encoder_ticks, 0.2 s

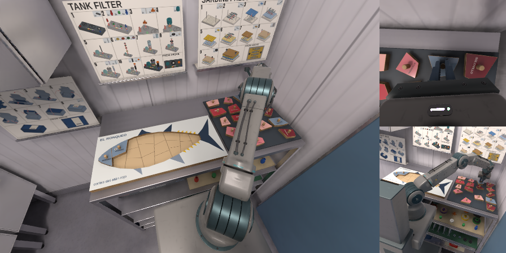R joints 37 61 -8 50 27 56 -58, 670 -435 40, 37 4 -93, 10 -99 0, 11. Torso joints 532. Base. Head -17 49. Camera -2 127 641, 63 -19 -75, -29 -96 0
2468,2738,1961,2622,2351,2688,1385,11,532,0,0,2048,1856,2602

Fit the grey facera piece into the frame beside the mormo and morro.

2467,2734,1960,2620,2350,2693,1387,0,532,0,0,2048,1855,2602
